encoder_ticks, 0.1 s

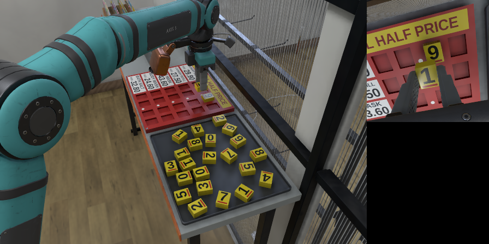R joints -60 22 78 0 80 -139, 476 705 68, 0 -1 -100, 31 -95 1, 27. Camera 449 -105 606, -3 76 -65, 100 1 -4
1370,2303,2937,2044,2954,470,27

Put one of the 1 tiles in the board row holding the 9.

1344,2358,2864,2048,2966,491,0
